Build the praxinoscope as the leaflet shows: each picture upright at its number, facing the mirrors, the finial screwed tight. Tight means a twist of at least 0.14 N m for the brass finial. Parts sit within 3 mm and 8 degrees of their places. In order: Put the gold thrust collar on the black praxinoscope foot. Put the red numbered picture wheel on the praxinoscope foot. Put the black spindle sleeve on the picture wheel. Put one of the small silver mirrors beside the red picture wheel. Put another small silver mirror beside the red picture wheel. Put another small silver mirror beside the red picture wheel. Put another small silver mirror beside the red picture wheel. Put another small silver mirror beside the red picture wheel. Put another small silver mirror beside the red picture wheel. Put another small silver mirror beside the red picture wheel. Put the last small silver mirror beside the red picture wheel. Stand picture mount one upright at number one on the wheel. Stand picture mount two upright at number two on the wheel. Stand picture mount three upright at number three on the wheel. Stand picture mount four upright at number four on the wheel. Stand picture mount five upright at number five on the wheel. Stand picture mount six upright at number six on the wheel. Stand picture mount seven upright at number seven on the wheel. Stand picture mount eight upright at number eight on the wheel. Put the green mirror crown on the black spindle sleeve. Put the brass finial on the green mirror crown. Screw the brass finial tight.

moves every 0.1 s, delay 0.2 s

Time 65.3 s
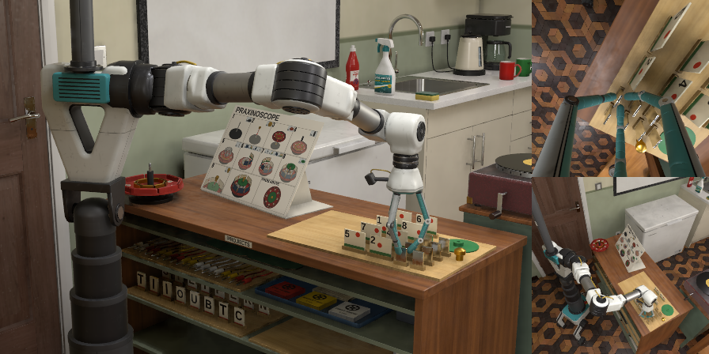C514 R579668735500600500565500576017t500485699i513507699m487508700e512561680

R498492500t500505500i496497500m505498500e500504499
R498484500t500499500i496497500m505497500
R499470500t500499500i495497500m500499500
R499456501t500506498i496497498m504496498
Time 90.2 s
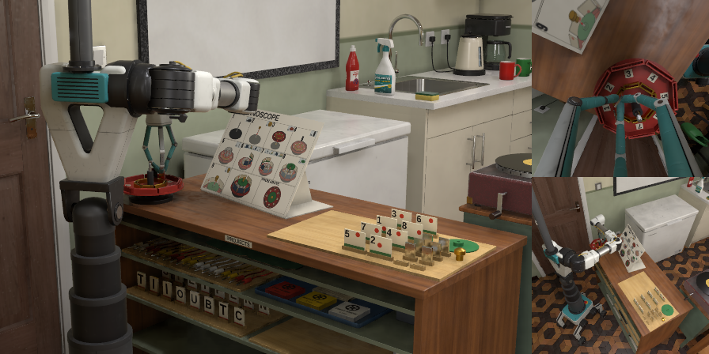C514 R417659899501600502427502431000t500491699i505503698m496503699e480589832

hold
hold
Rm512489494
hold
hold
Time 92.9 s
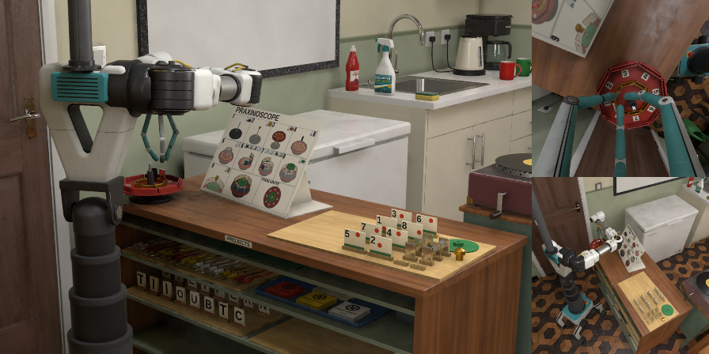C514 R419647897500600501424501435018t500484700i513507699m487508699e482584832

R569497450499532500500
R569500448499533500500
R568501447499533500500
R568501447499533500500e557501437
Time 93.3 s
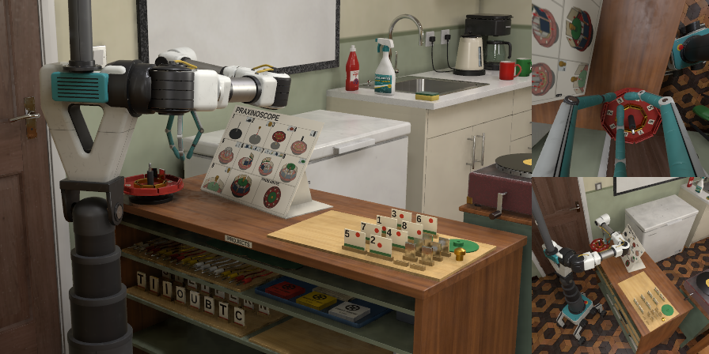C514 R439644883500600501408500461018t500484700i513507699m487508699e501584820

R567501447499533499500e553496434
R567501446499533499500
R567502445499533500500
R566502445499533500500
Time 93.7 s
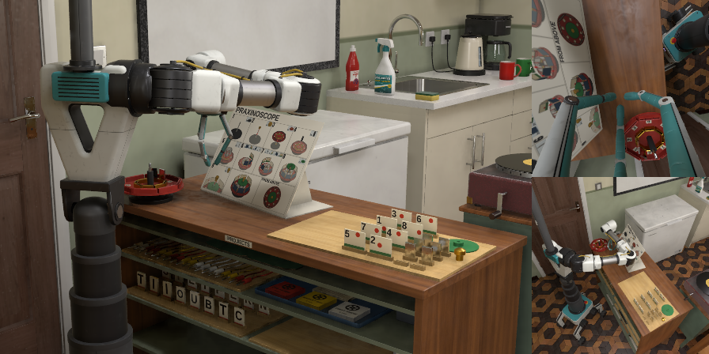C514 R460645866500600501400500496018t500484700i513507699m487508699e519584800

R566502444499533500500
R565501444499533500500
R565502443499533500500
R565501443499532499500
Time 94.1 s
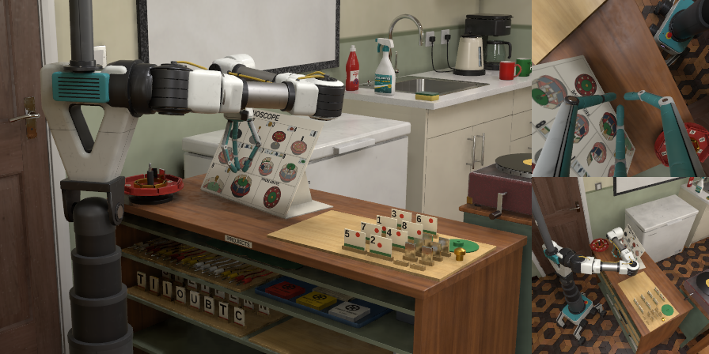C514 R482646849500600501405499532018t500484700i513507699m487508699e532583776

R564502442499533499500
R563502442499533499500
R563502442500533500500
R563502441500533500500
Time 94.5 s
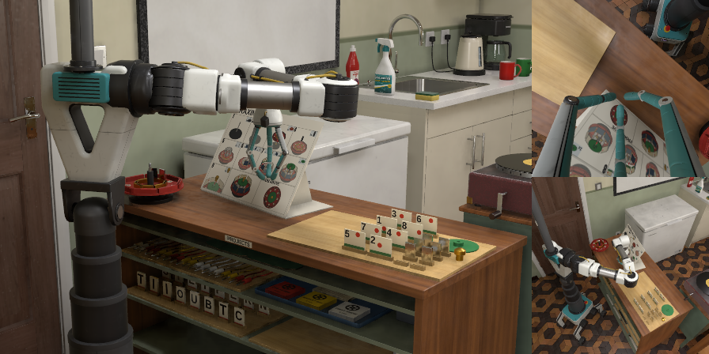C514 R502647830500600500423500564018t500484700i513507699m487508699e537579749

R563502440500533500500
R562503440499533499500e483478429
R562503439499533499500e480482436
R561503439500532499500
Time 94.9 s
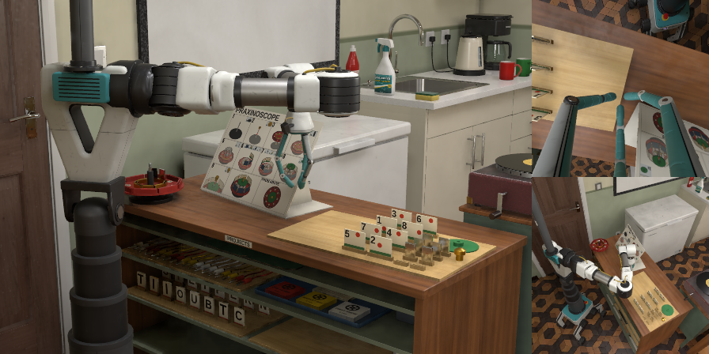C514 R522648812499600500450499587018t500484700i513507699m487508699e535571723

R560503438500533500500
R559503437500533500500
R559503437500533500500
R559503437499533499500e479488466
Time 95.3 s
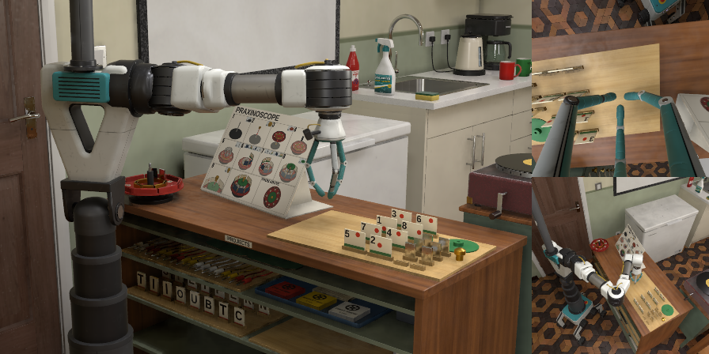C514 R541650792499600500484500599018t500484700i513507699m487508699e528565704

R559504436499533499500e481492471
R558504436500533499500e483493476
R558504435500532499500e486494481
R557504434500532499500e489497485
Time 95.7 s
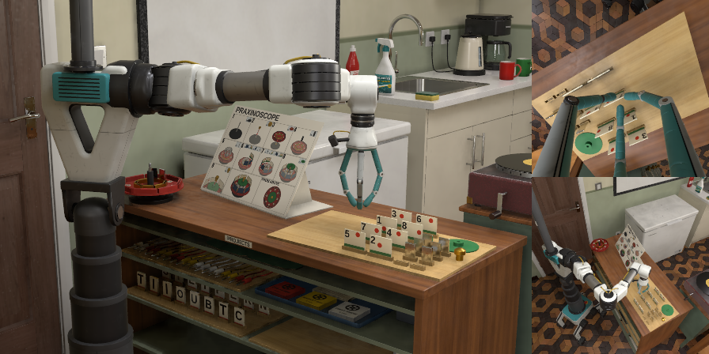C514 R560652772499600500520500598018t500484700i513507699m487508699e521561692

R553506438500531499500e493501490
R547510444500528499500
R536516457499522499500
R523521472
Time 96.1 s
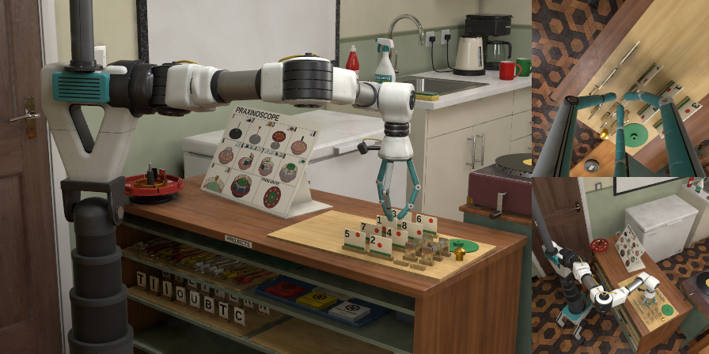C514 R578654752499600501553500585018t500484700i513507699m487508699e516560685

R511523486499507499500
R503522495
R500519498
R499517500
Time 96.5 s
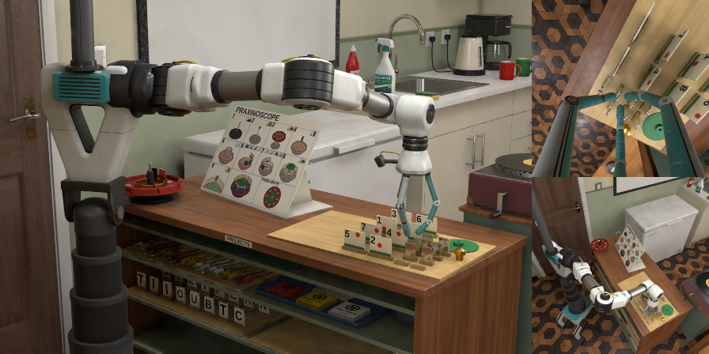C514 R586660743500600500565500576018t500484700i513507699m487508699e516560685

R499514500
R499511500500500500500
R499508500
R498505500
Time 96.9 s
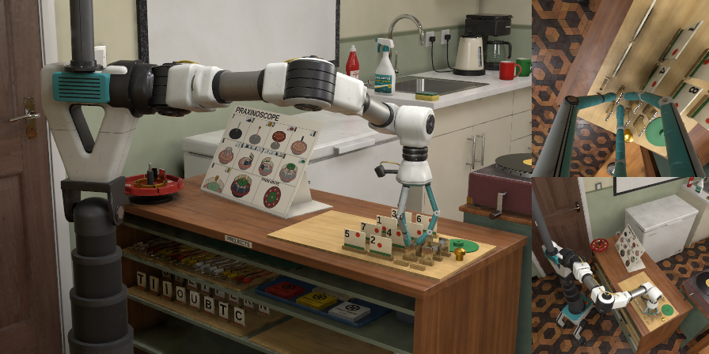C514 R586666742500600500565500576018t500484700i513507699m487508699e518561687

R498503500
hold
hold
hold
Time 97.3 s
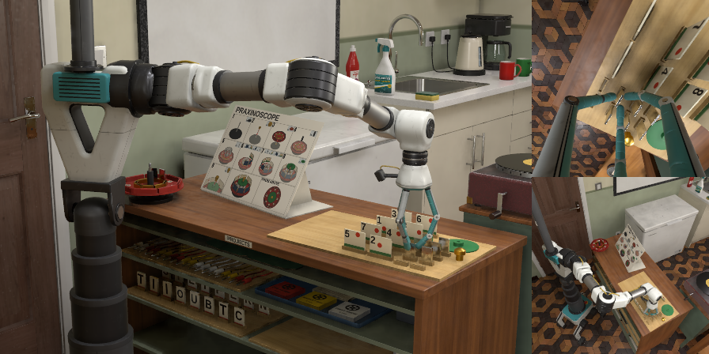C514 R586668742500600500566500576018t500484700i513507699m487508699e518561687

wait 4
R499499501
hold
hold
R499498501t500505500i496498500m503498500
hold
Rt500505500i496498500m503498500
Rt500505500i496498500m504498500
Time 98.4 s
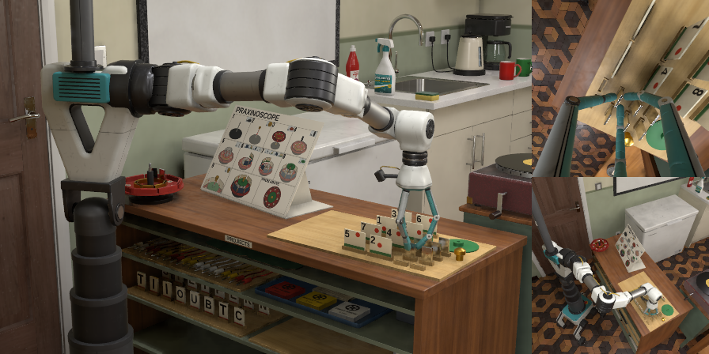C514 R586668743500600500566500576014t500487700i511506699m488507699e518561688

Rt500505500i496498500
Rt500501500i500499500m504498500
Ri501500500m504497500
Rt500500499m504497500
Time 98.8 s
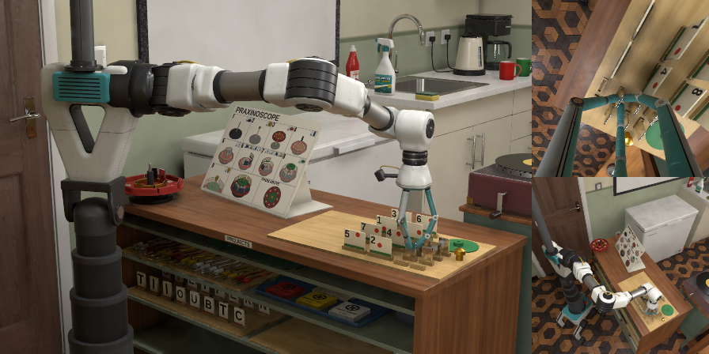C514 R586668743500600500566500576006t500491700i508505700m491506700e518561688

Rm504496500
Rt500506498i495496498m504497498
Rt500511496i489493495m509494495
Rt500515494i484491493m513491492
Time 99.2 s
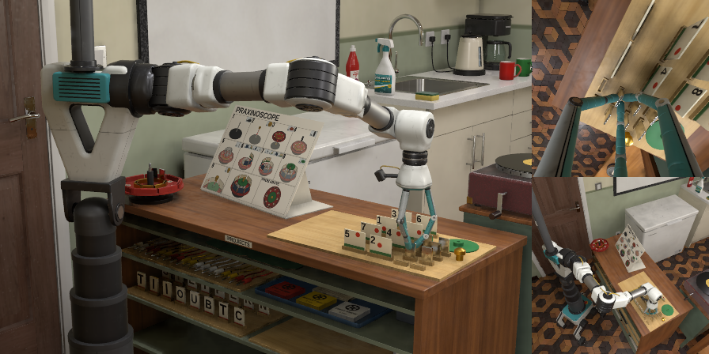C514 R586668743500600500566500576005t500490700i509505700m495504700e518561688

R499495500t500514495i487491494m513490493
R499489500
R499477500m512489494
R498464500
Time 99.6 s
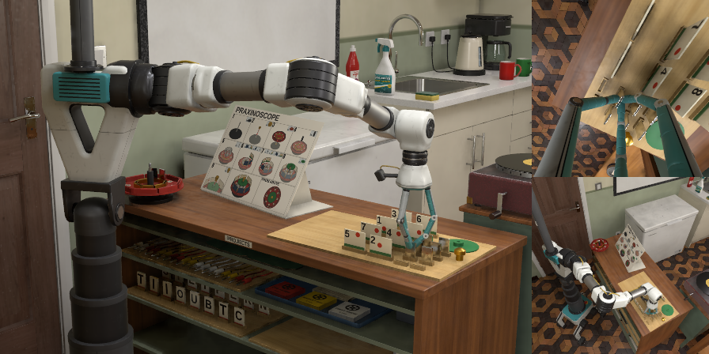C514 R586668743500600500566500576001t500492699i505504699m496504699e518561688

R496449502500499500500e494497493
R493435505500498500500e493496492
R483436517500494500500
R469449533500488500500i489490495m512488494
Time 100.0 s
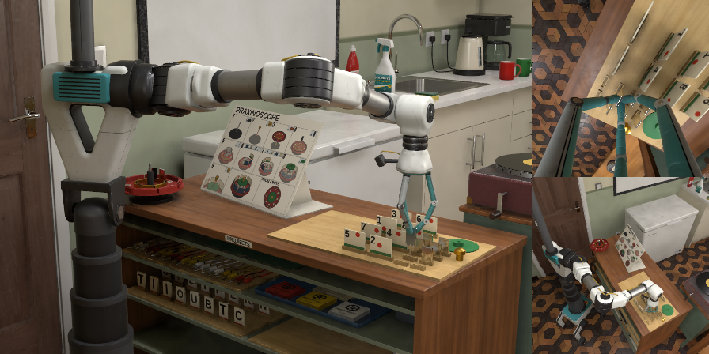C514 R586657743500600500565500576001t500492699i505504698m496504699e516559686

R456468548500482501500i487491494m513491494
R448483557500478501500
R444491561500476501500e514506517
R441495562500476500500e516508520
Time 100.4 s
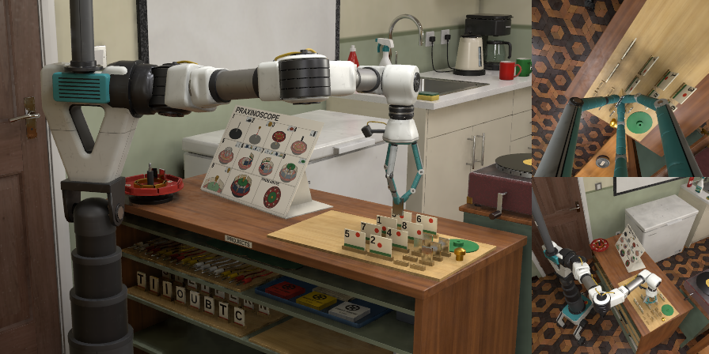C514 R577642753500600500555500584001t500492699i505504698m496504699e515558684

R440496562500476500500e518510523
R439497561500476500500e520510528
R439497561500476501500e522511532
R439497560500476501500e523512536
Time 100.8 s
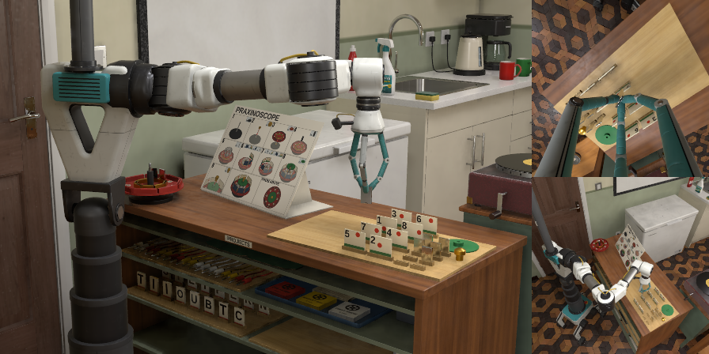C514 R559640773501600500531500595001t500492699i505504698m496504699e519559689

R439497559500476501500e524515542
R438497558500475501500
R437497558500475500500
R436497558501476500500
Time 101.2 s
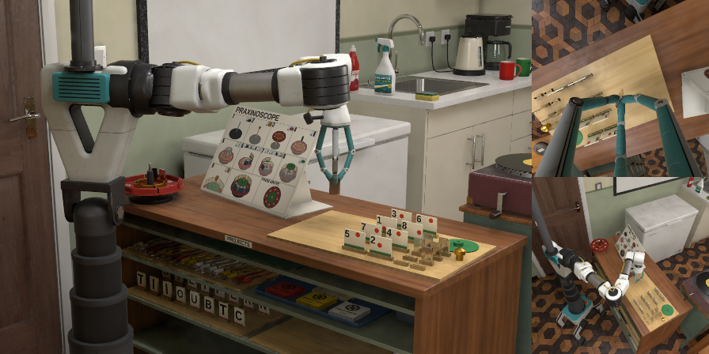C514 R541640793500600499505500600001t500492699i505504698m496504699e526563700

R436497557501476500500
R436497556501476501500
R435497555500476501500
R434498555500476501500e507522578
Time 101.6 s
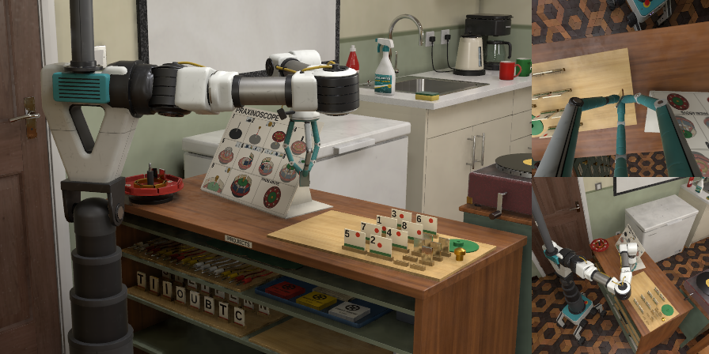C514 R521639812501600500478500598001t500492699i505504698m496504699e534569718

R434498554500476500500e502520579
R433497554501476500500m513490493e496517580
R433497553501475500500
R432497552501475500500
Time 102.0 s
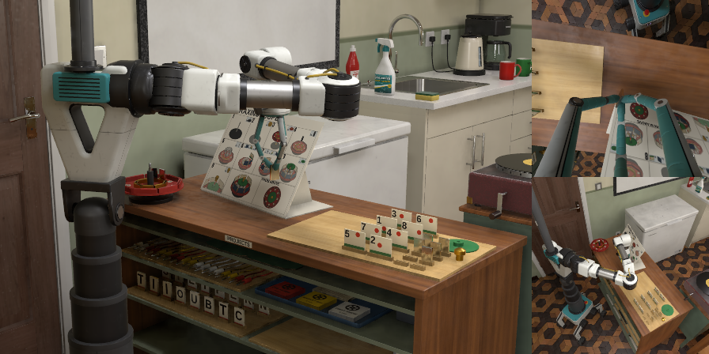C514 R502639830500600499454501589001t500492699i505504698m496504699e538577743

R432497552501476500500
R432498551501476500500
R431498551501476500500
R431498550500476500500e462507573
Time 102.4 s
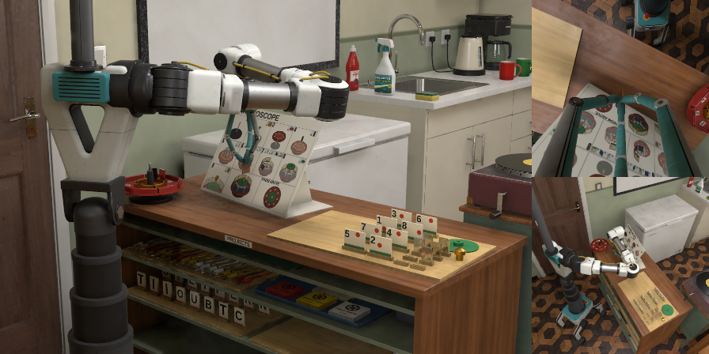C514 R481638847500600500432500573000t500492699i505504698m496504699e534582770

R430497550500476500500e459494570
R430497549501476500500e456487565
R429497548501476500500e452488561
R429498548501476500500e447492558
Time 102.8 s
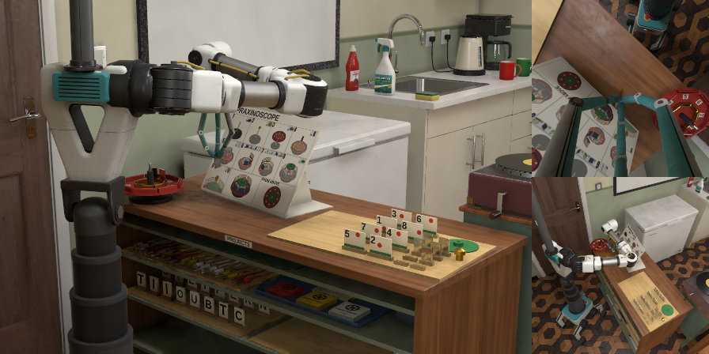C514 R460638864500600499415500553000t500492699i505504698m496504699e522584796

R429498547501476500500
R429498547501476501500
R433505543501477501500
R442518536501481500500
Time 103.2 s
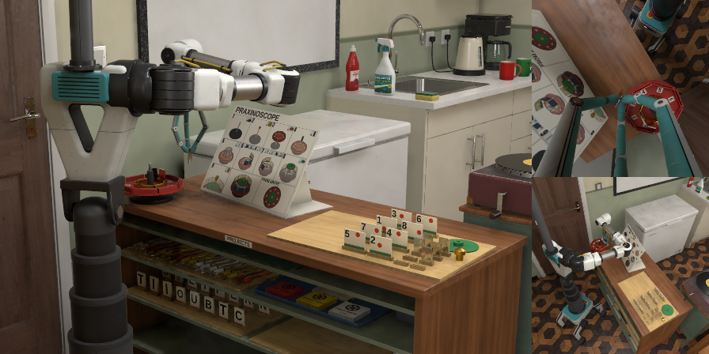C514 R438638880500600499404500529000t500492699i505504698m496504699e506581816

R457532526501486500500
R475541515
R489540506
R497531501
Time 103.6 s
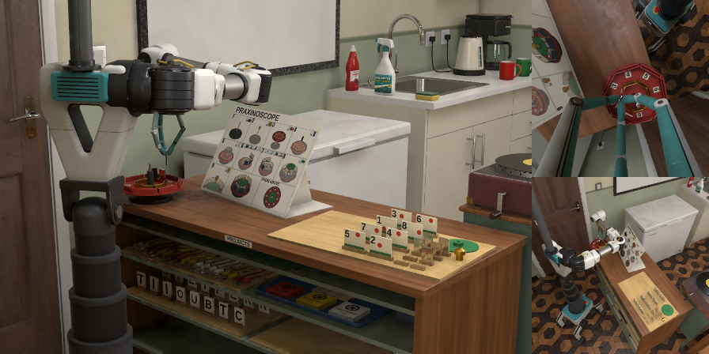C514 R421644891500600499400500509000t500492699i505504698m496504699e488582828

R498519499
R499510499
R498504499501500500500
hold
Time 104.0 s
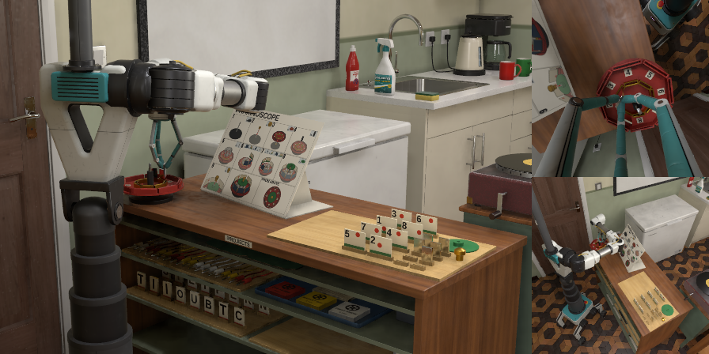C514 R420654892500600500400500507000t500492699i505504698m496504699e486588829

hold
hold
Rm512489493
R499499499
hold
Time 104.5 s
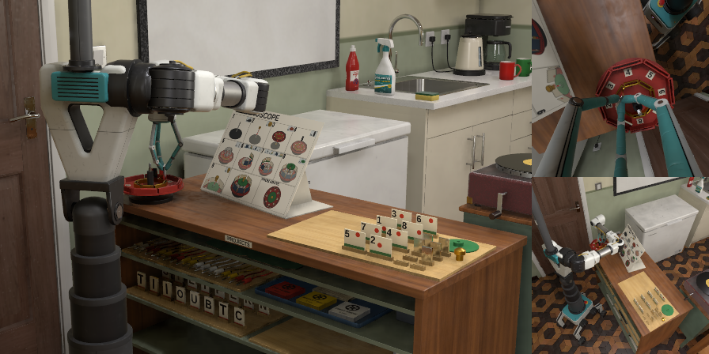C514 R420655892500600500400500507000t500492699i505504698m496504699e486589829

hold
hold
hold
R499499498
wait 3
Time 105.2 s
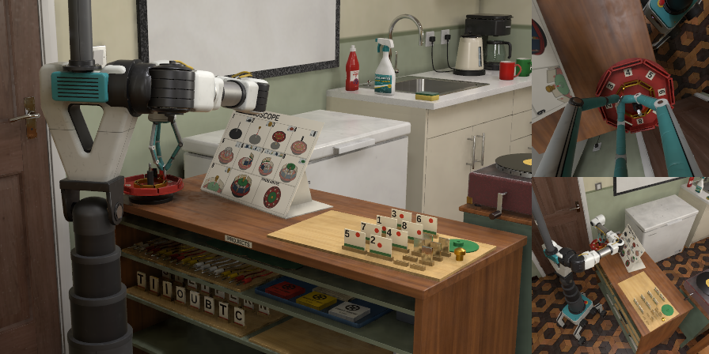C514 R420655892500600500400500507000t500492699i505504698m496504699e486589829

hold
R498501499499499499500
R498502499
R498503500
R498503500499500499500e497498502
R499503499
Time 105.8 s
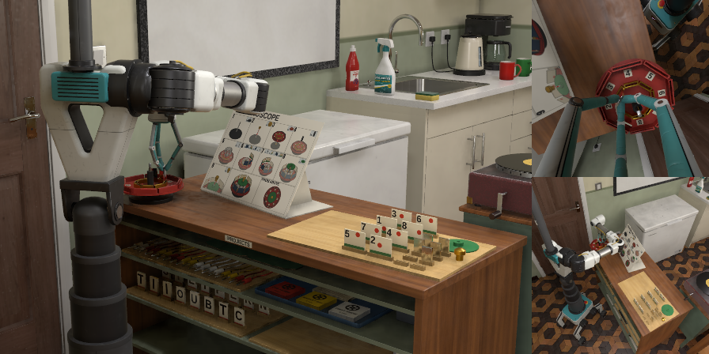C514 R420655892500600500400500506000t500492699i505504698m496504699e486589829

R499504499
R499505499
R499506499
R499507499
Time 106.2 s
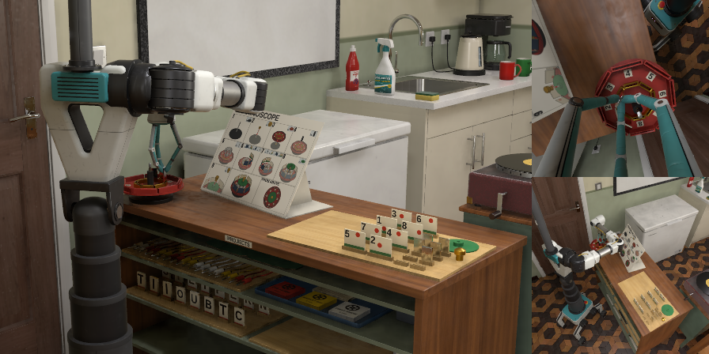C514 R420656892501600499400501506000t500492699i505504698m496504699e485589829

R499507499
R499505499
hold
hold
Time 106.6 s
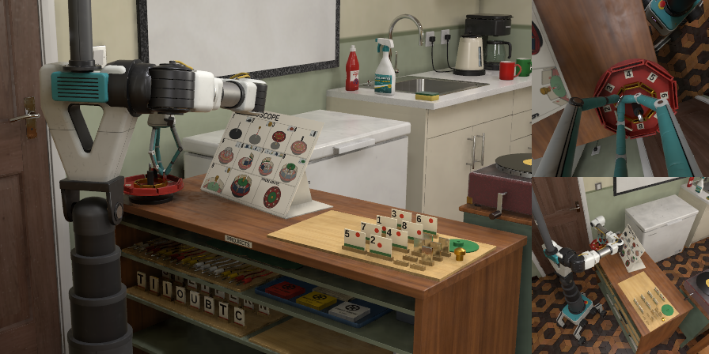C514 R420659892501600499400501506000t500492699i505504698m496504699e485590829

hold
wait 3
Rt500507497i493495497m506495497
R498499500t500501500i500500501m500500501
Rt500499500i501500500m499500500
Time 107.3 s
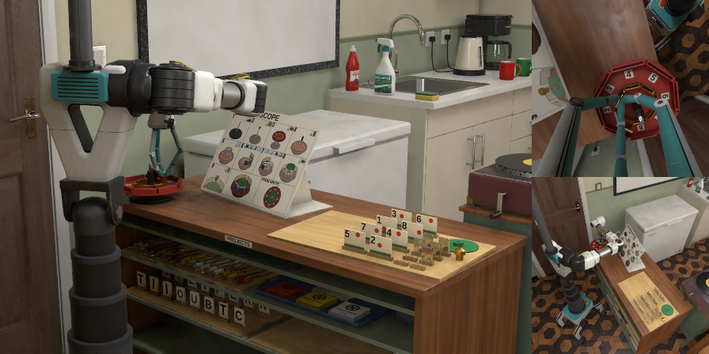C514 R420660892501600499400501506001t500492699i505504698m496504699e485590829

Rt500499500i501500500m499500500
Rt500498499i502501499m498500499
Rt500498500i503501500m498501500
Rt500495500i506502500m494503500
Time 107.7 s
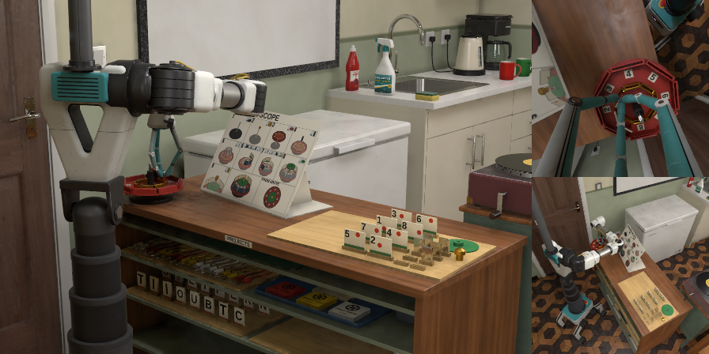C514 R419660892501600499400501506005t500490699i506505699m494505699e485590829

Rm494502500
hold
hold
hold
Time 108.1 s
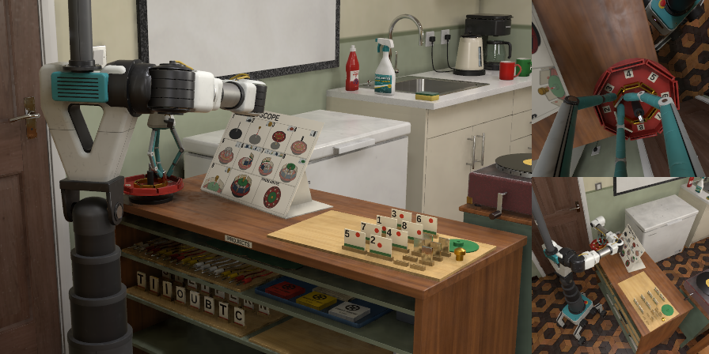C514 R419660892501600499400501506016t500485699i512507699m488507699e485590829

R498499499i501500501m499500501
R497499499
R496498499
R497493499
R498485499501500500500
R500473498
R502460497501501500500
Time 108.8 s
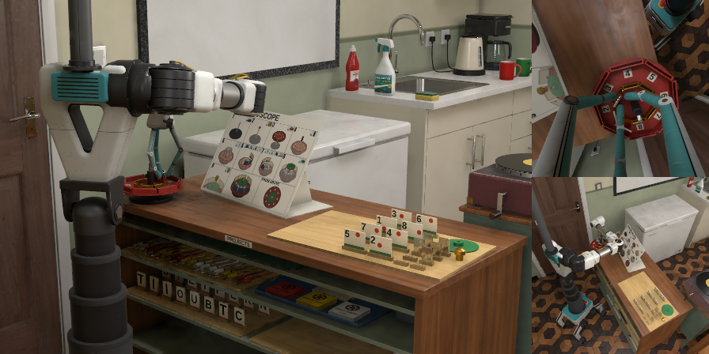C514 R419659892501600499400501506018t500485699i513508700m486508700e484590829

R514457489500505500500
R533465477500511501500
R551479464500517501500e555492467
R563490456500521501500
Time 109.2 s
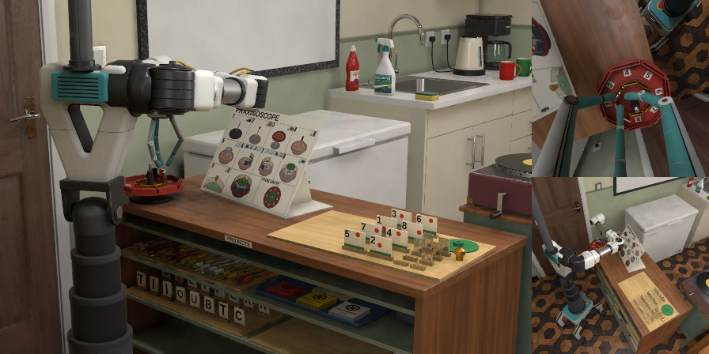C514 R420649891501600500400501508018t500485699i513508700m486508700e486586829

R567496452500522500500
R567499451499522500500
R567501450499522499500
R567501450499523499500
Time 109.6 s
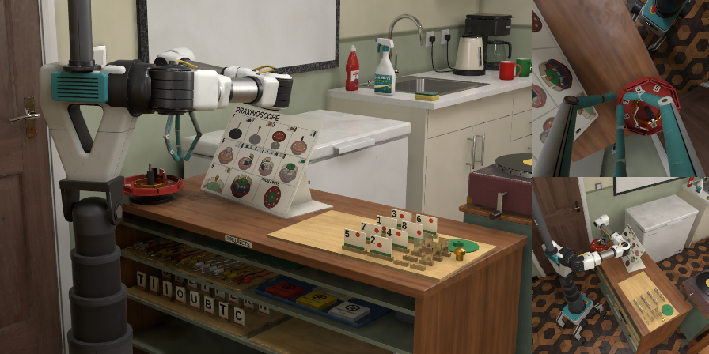C514 R437644879500600501404499527018t500485699i513508700m486508700e504584817

R566501450499523499500
R566501449499523500500
R565501449499523500500e541491425
R565501448499523500500
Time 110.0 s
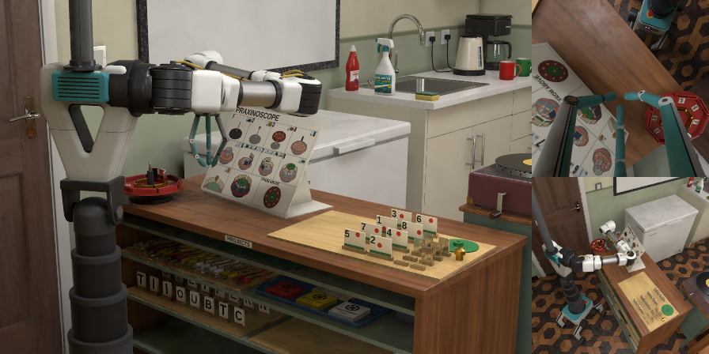C514 R459645863500600501413500550018t500485699i513508700m486508700e521585797

R565501447499523500500
R564502447499523500500
R564502446500522499500
R563502446500522499500
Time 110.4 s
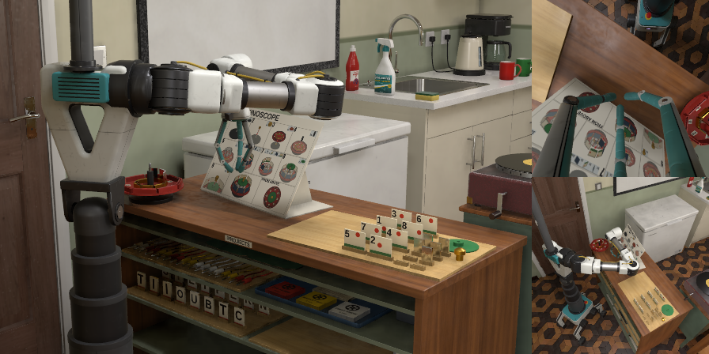C514 R480646847500600500429499570018t500485699i513508700m486508700e533582773

R563501446500523499500
R563501445499523500500
R563502445499523500500
R562502444499523500500
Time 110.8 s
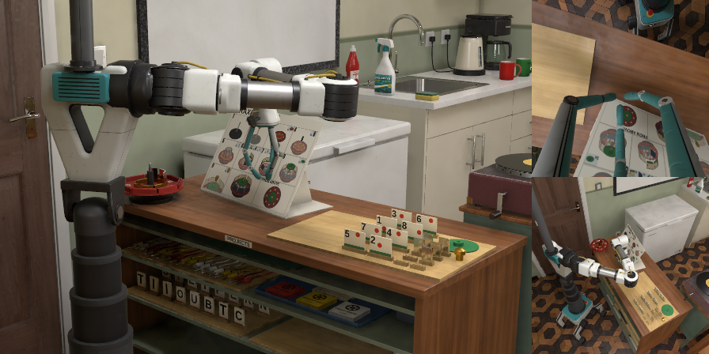C514 R500647830500600501448499585018t500485699i513508700m486508700e538578746

R562502444500523499500
R561502443500522499500e482480432
R561502443500522499500
R561502443500523500500
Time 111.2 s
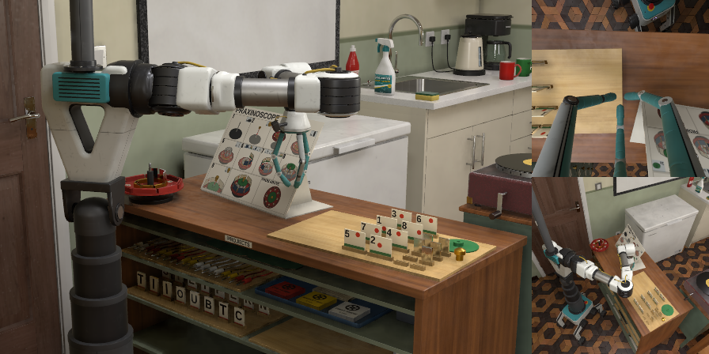C514 R520648812499600500471500596018t500485699i513508700m486508700e535571722

R560503442500523500500
R560503441500523500500
R559503440499523499500e479489462
R559502440499523499500
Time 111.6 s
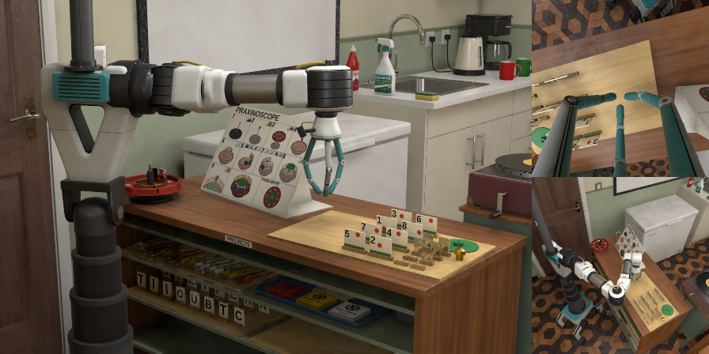C514 R539649794499600500495500600018t500485699i513508700m486508700e528565703

R558503440500523499500
R558503439500522499500
R557504439500522499500e487495482
R557503439499522499500e492499489
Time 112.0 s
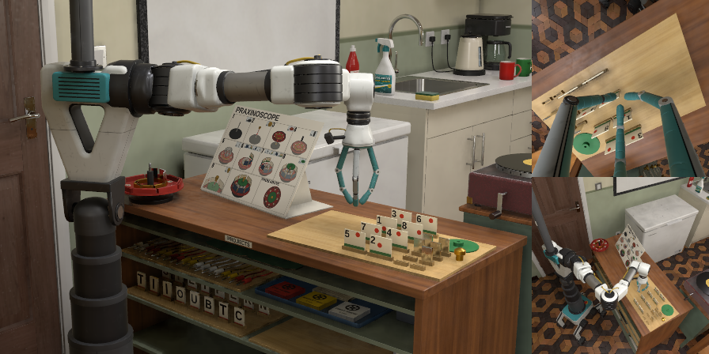C514 R558651775499600500520500598018t500485699i513508700m486508700e521561692

R557503439500523499500e494500492
R556504438500523499500e498503496
R553506441500522499500
R546511447499519499500
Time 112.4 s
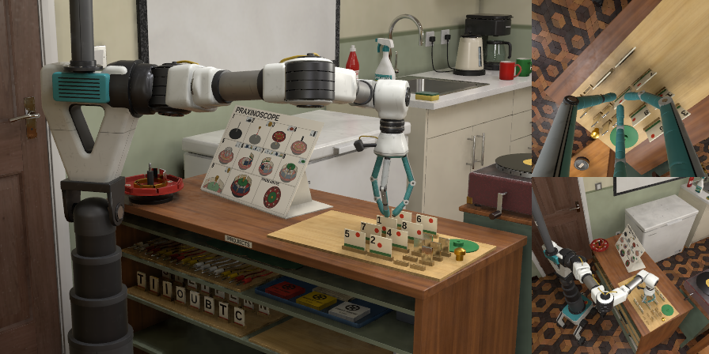C514 R576652756499600500544500590018t500485699i513508700m486508700e517560687

R535516459499515499500
R522521474
R510522487
R503521495500502499500
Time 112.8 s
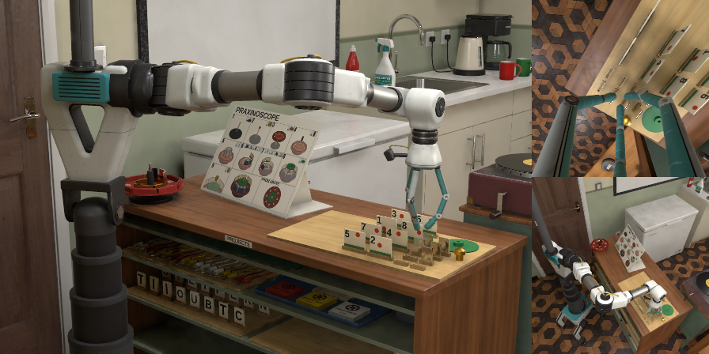C514 R592656738499600500562500578018t500485699i513508700m486508700e517561686

R500519498
R499516500
R498514500
R499511501
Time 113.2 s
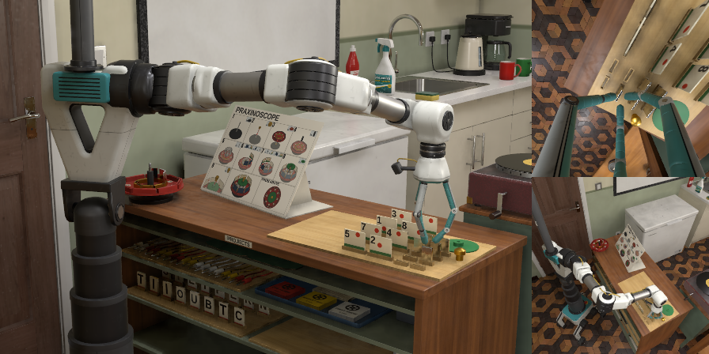C514 R595663735500600500565500576018t500485699i513508700m486508700e518562688

R498508500
R499506500
hold
hold
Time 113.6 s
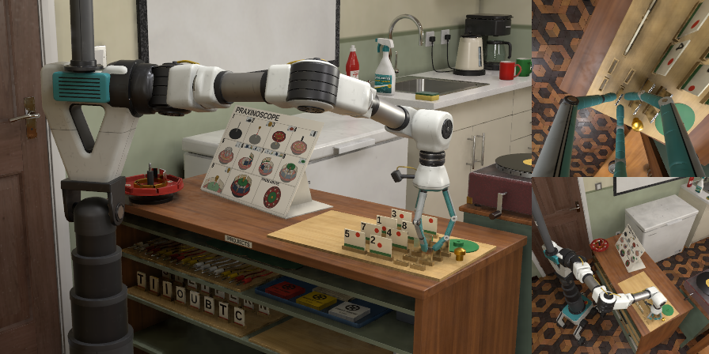C514 R595667735500600500565500576018t500485699i513508700m486508700e519562689

hold
R498499500
hold
hold
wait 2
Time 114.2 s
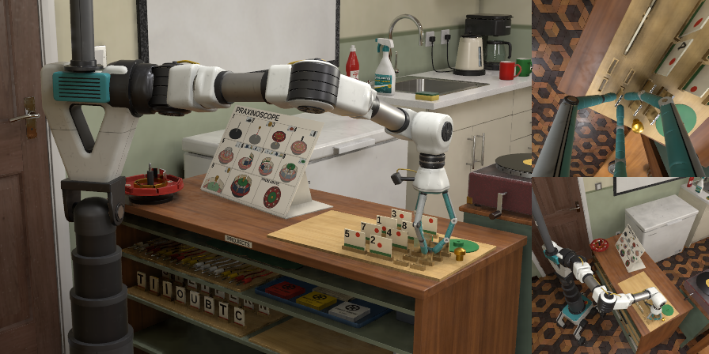C514 R595668735500600500565500576018t500485699i513508700m486508700e519562689

R498498501
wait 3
Rt500502501i497498500m503498500
Rt500504501i495497500m505497500
Rt500505500i495497500m505497500
R499499500t500506500i495497500m505497500
